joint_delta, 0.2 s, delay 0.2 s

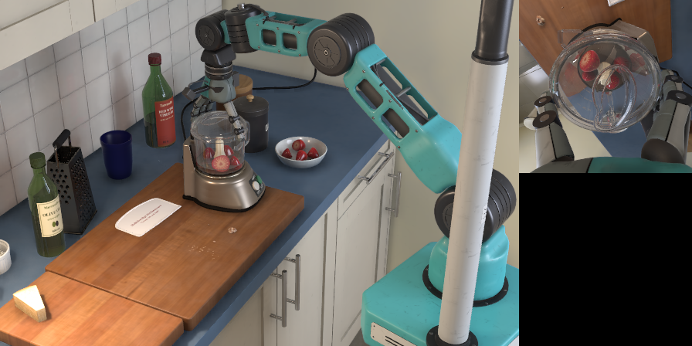R joints -6 46 59 0 74 9, 627 64 207, 3 0 -100, 100 -6 2, 106, tips 0 -69 119, 19 67 120, 0 69 119, -19 66 121. Camera -622 1245 1078, 60 -63 -50, -73 -69 -1

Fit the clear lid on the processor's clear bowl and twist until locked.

R500499501501499499500t500516506i500491504m500490504r500491503
